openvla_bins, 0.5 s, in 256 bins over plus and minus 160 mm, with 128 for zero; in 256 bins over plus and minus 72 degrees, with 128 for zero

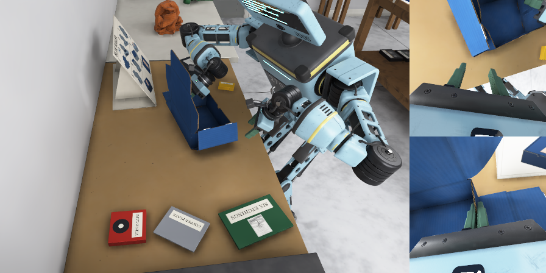R -97 -150 1375, -72 67 18, -40 -61 69, 3. L 164 -29 1137, -41 42 81, 26 -80 55, 52. Base. Camera 841, 3 -75 -66

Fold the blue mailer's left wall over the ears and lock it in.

128 128 128 128 128 128 8 70 168 97 156 84 97 120 128 128 128
